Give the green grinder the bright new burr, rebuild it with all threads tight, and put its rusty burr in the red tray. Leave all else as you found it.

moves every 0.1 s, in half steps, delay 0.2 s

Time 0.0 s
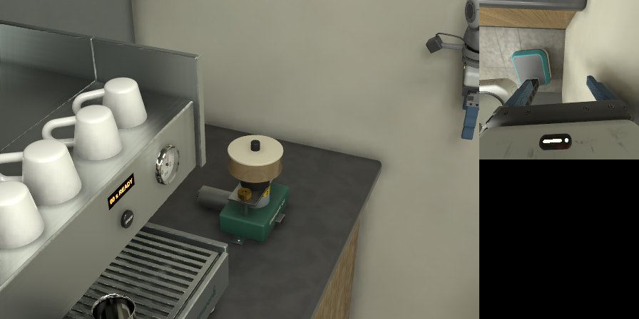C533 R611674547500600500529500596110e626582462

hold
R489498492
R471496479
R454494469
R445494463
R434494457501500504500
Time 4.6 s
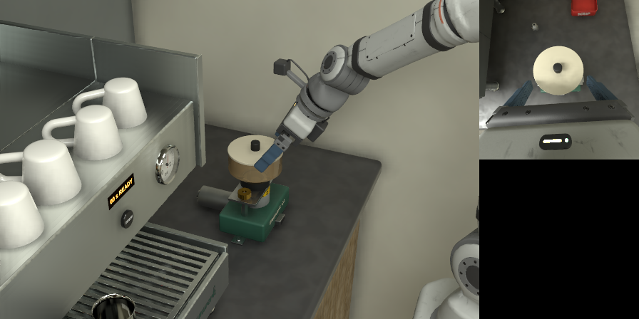C533 R510681528447582522537500593110e591580458

R481530507500500502495
R490516502
R496506501
R500500500500500500495
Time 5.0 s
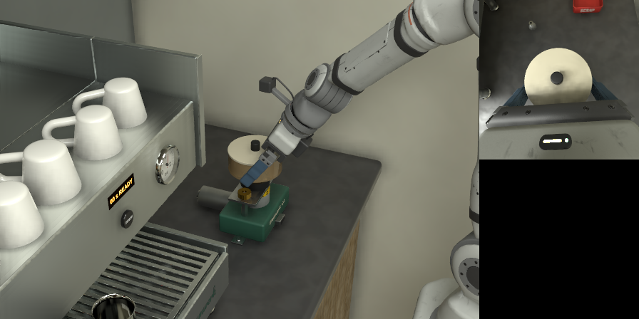C533 R506688530447582522538500593107e586581464

hold
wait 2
R500498500500500500495
hold
hold
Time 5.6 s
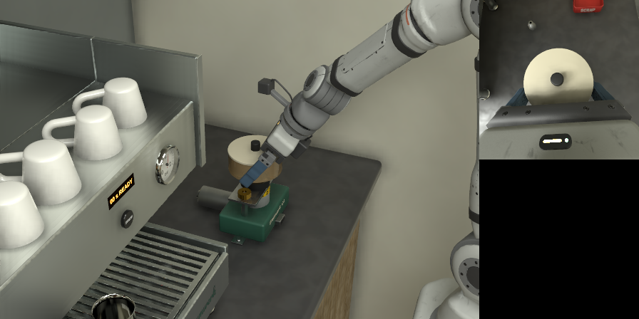C533 R506688530447582522538500593103e585581464

R500500500
R500496500
R502472502
R505446507
R515440533
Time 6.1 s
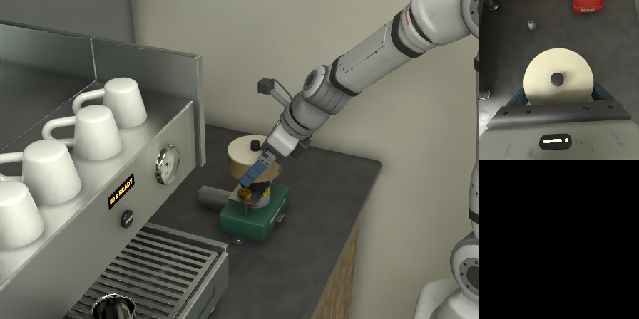C533 R505688530447582522538500593103e585581464

R524452564
R536482597
R543512612
R543542612
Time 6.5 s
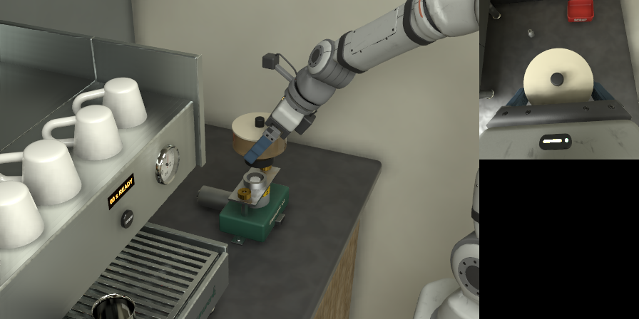C533 R508677537447582521537500593103e588580462

R539570601
R529596577
R518612551
R510604526
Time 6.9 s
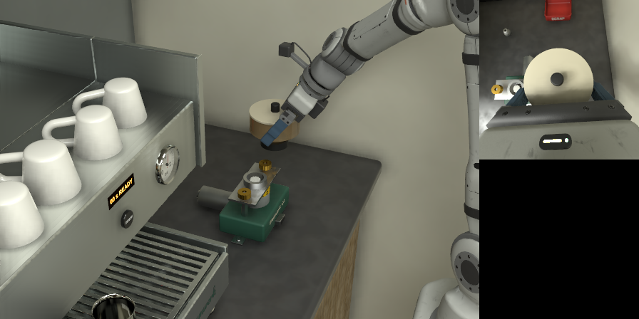C533 R518687562447582521537501593103e581586484

R505582509
R502550500
R500524498500500500510
R500508498
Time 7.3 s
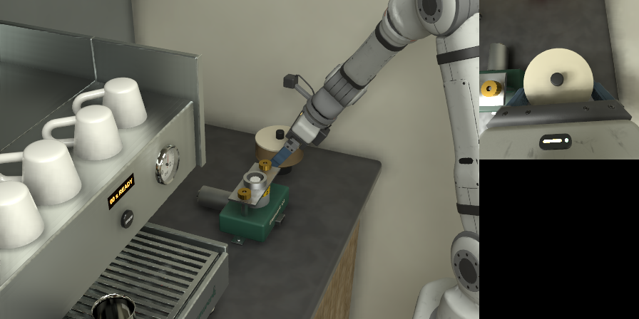C533 R520706568447582521538500593103e577592495

hold
hold
hold
hold
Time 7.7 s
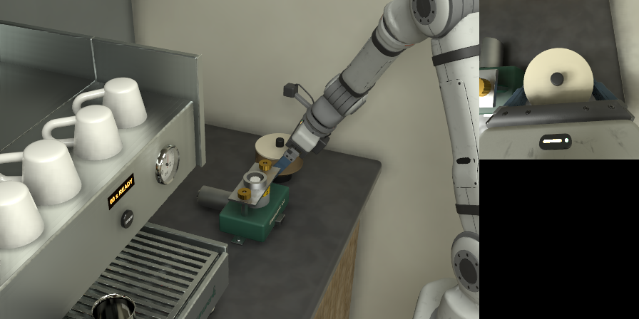C533 R520709568447582522538500593110e576593497

R513482494
R526462490
R535448485
R535446485500502500495
R522460491498514498500
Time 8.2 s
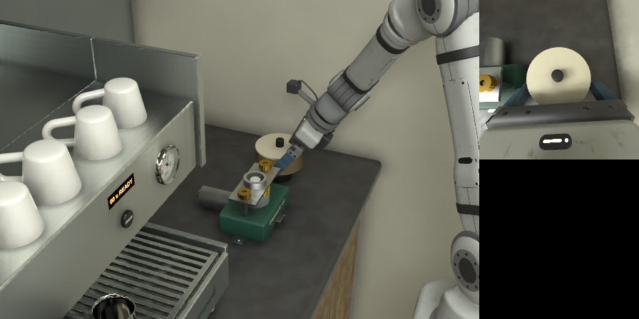C533 R523705567447582522538500593110e579591494

R509478493497526495500
R503488494497532493500
R503490496497534493495
R503492496497534493500
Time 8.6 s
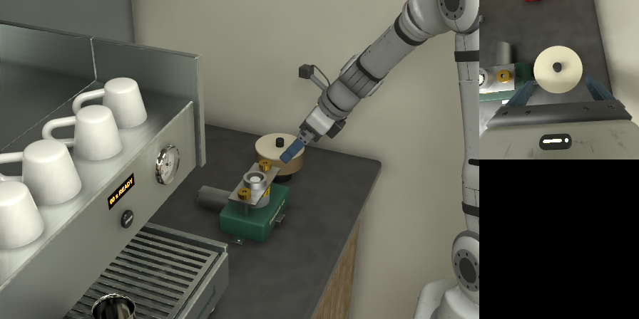C533 R528697564452583527549500587105e583586483

R501494496497532495495
R499494496497532495500
R499494496494532497495
R497494495494532497500
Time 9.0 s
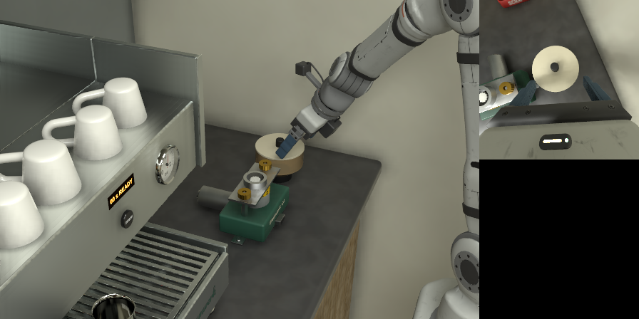C533 R528695563463586536569500573095e582584479

R497496495495532495495
R497494493495536495500
R497494493494542497495
R497494493494546497500
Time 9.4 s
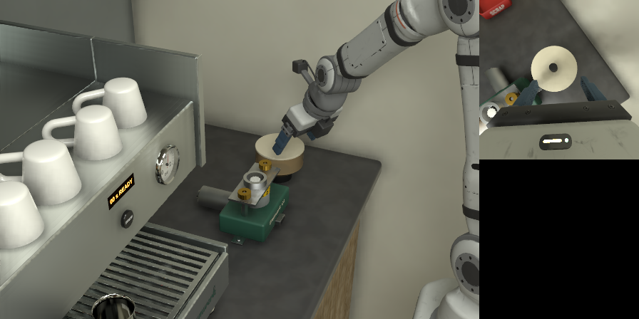C533 R527694562474588540584500555085e580584477

R497494491492550497495
R494492485488566498500
R491490480484584500495
R487490478484592502500
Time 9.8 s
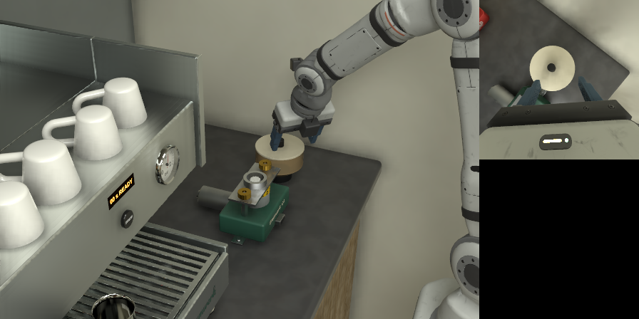C533 R526693560488590541596500528075e578584476

R484490475483594503495
R484490473485594508500
R482490473486594510495
R480490475488594512500
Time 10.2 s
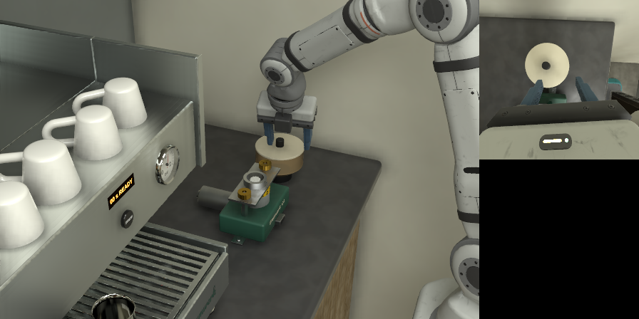C533 R523690555513595527590500456065e569588481

R478492474490594515495
R476492474492594515500
R475492476493594517495
R473492478497594518500
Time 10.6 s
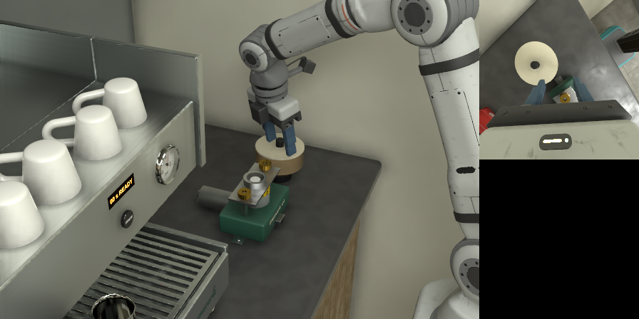C533 R519689550517598510548501412055e566590483

R473492478502592516495
R473500480503588517500
R476506484506580515495
R487504492505550509500
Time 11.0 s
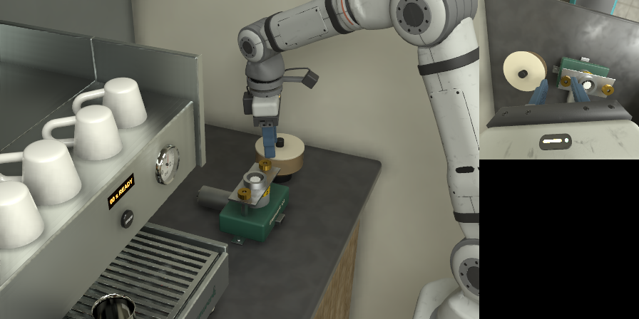C533 R513687544506600499472500404045e567589483

R496502497502518502495
R498500500
hold
hold
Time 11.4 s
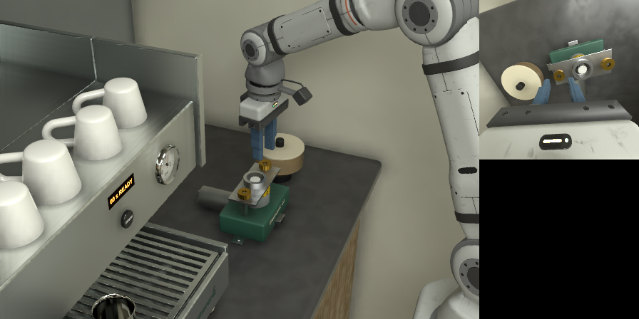C533 R511688543500600500445500417035e568589482

hold
hold
R507518497
R511536494
R507540495
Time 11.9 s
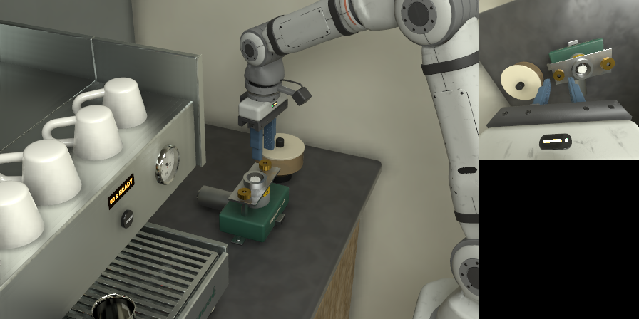C533 R510688543500600500445500417035e567589482

R502532498500502500480
R500520498
R500508500
hold
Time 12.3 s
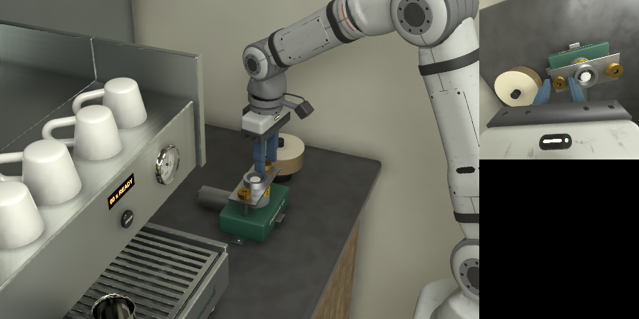C533 R512695542500600500444500417035e566590484

hold
hold
hold
hold
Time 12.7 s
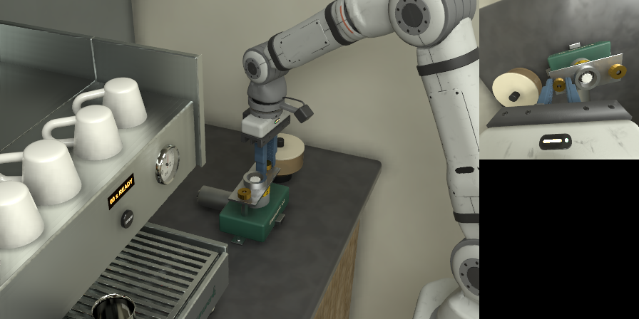C533 R512696542500600500444500417024e566590484

R500498500500450502500
R500498500500400502500
R500498500500380500500
R500498500500378500500
R500498500500378500500
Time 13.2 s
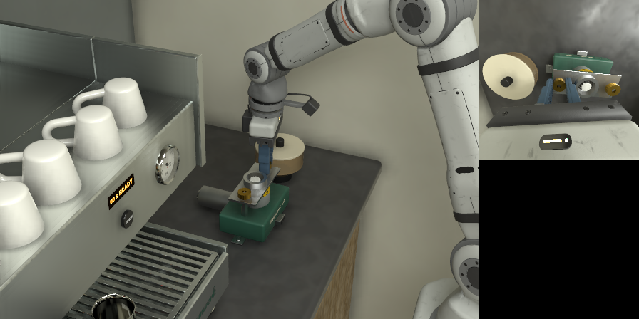C533 R512696542500600500499500400024e566590484

R500498498500380500500
R500498498498380500500
R500498498498378500500
R500498498500378500500
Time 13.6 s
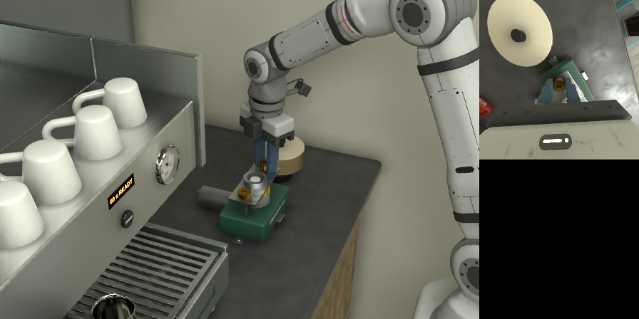C533 R512696543500600500577500437024e566590484

R501498496500380500500
R503498496498380498500
R503498496498378498500
R503498496498378500500
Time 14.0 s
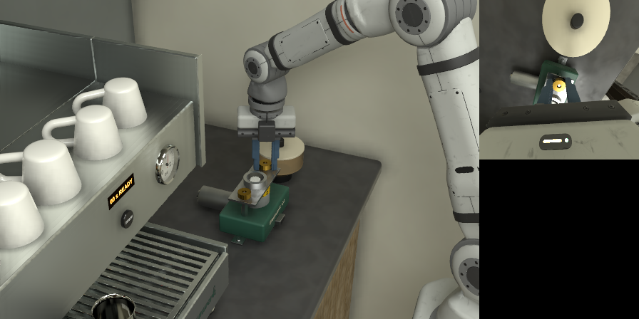C533 R511696543499600500600501510024e566590484

R503498496500378500500
R505498497500380500500
R504498499500380498500
R502500498500378498500
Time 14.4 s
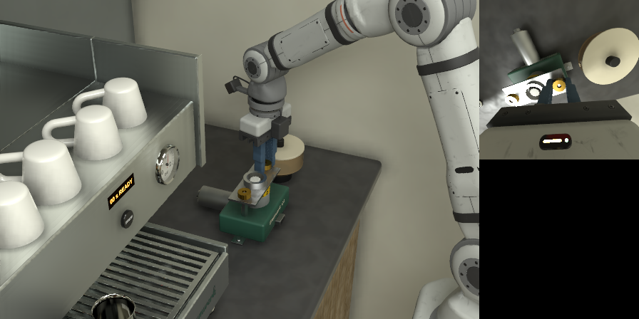C533 R511696542499600500554500584024e566590484

R502500498500378498500
R502498500500380498500
R502498500500380498500
R502498500500378498500
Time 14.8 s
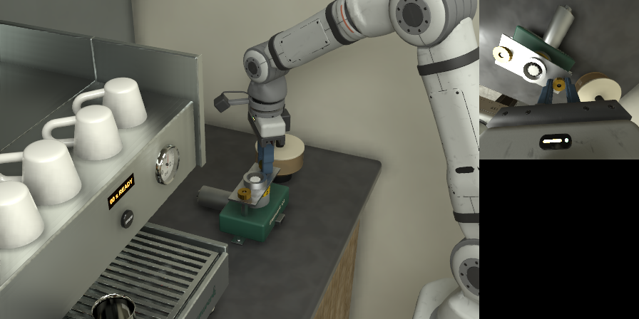C533 R511696542500600500458500591023e566590484

R502498498500378498500
R502498498500378498500
R502498498498378498500
R502498498498380498500
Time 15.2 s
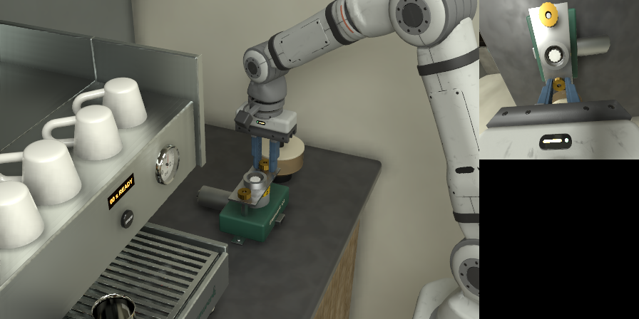C533 R511696542500600500403500524023e566590484

R502498500500388500500
R502500500500428500500
hold
R502500500500496500500
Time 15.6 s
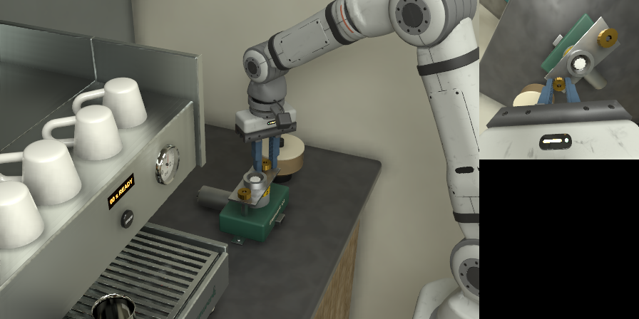C533 R511696542500600500413500451023e566590484

hold
hold
R502500500500506500511
R502500500500520500500
R502500500500558500500
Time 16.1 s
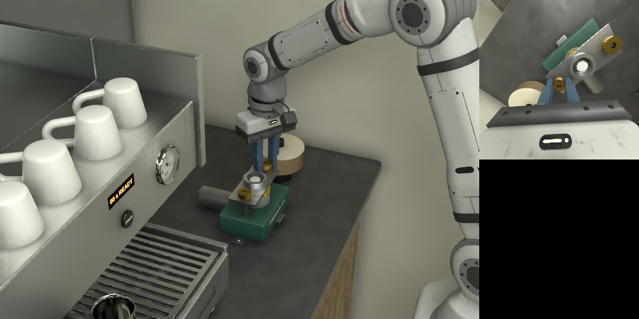C533 R511696542500600500414500450023e566590484

R500498500500596500500
R500498498500616500500
R500500500500620500500
R500500500500618500500
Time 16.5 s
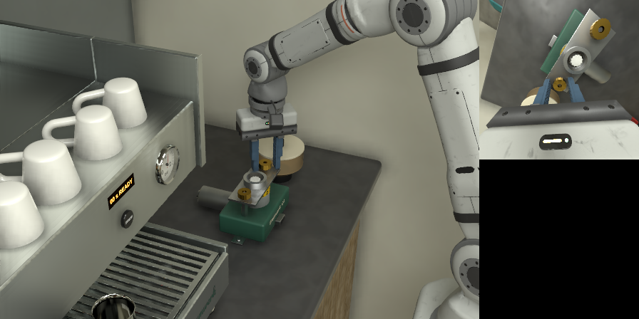C533 R512696542500600500400500498034e566590484

R500500500500618500500
R500500500500618500500
R500500500500620500500
R500500500500620500500
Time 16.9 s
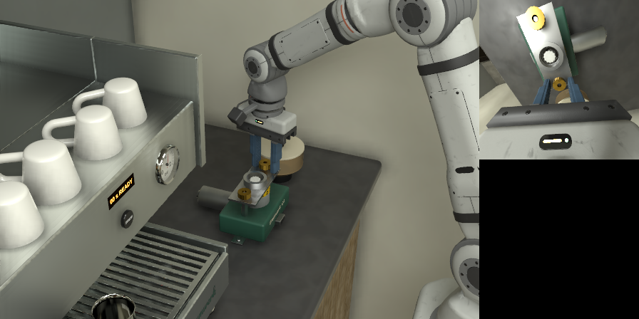C533 R512696542500600500435500576034e566590484

R500500500500618500500
R500498500500618500500
R500498500500618500500
R500500500500618500500
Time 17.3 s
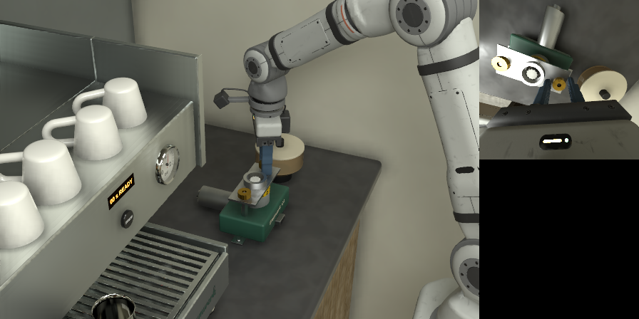C533 R512696542500600500517500599034e566590484

R500500498500620500500
R500500500500620500500
R500500500500618500500
R502500500500618500500
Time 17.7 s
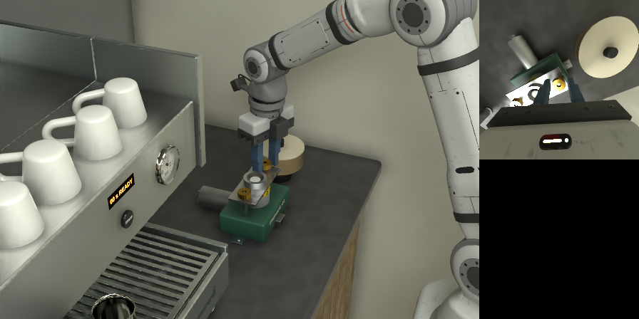C533 R512696542500600500587500549034e566590484

R502500500500620500500
R500498500500620500500
R500500500500618500500
R500500500500618500500
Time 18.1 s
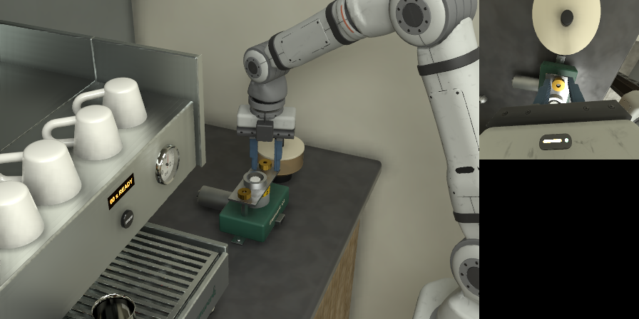C533 R512696542500600500597500475034e566590484

R500500500502618500500
R500498500502618500500
R500498498500620500500
R500500500500620500500
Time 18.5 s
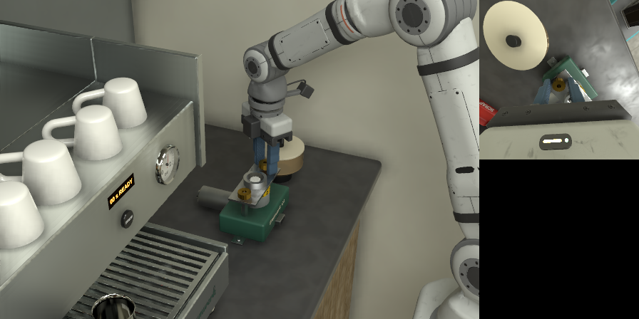C533 R512696542500600500532500405034e566590484

R500500500500612500481
R500500500500576500500
R500500500500528500500
R500500500500462500500
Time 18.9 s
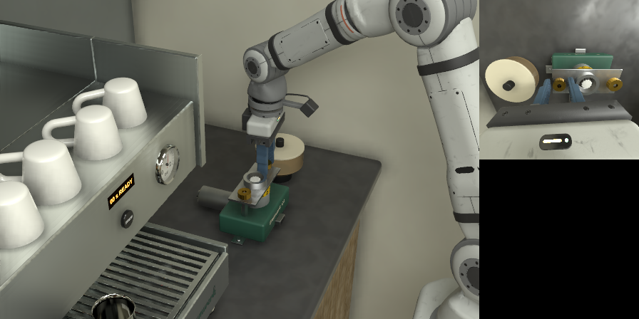C533 R512696542500600500452500412033e566590484

R500500500500408500500
R500500500500382500500
R500500500500378500500
R500500500500378500500
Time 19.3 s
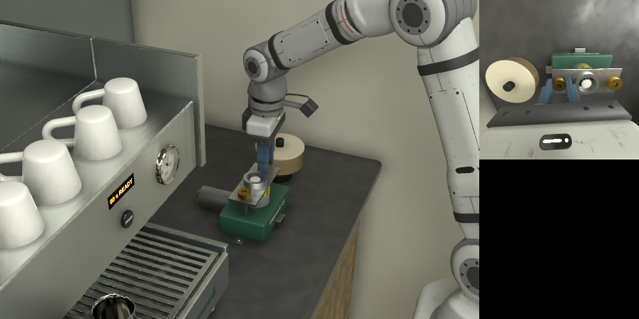C533 R512696542500600500476500403024e566590484

R500500498500380500500
R500500498500380500500
R500500498500378500500
R500500498498378500500
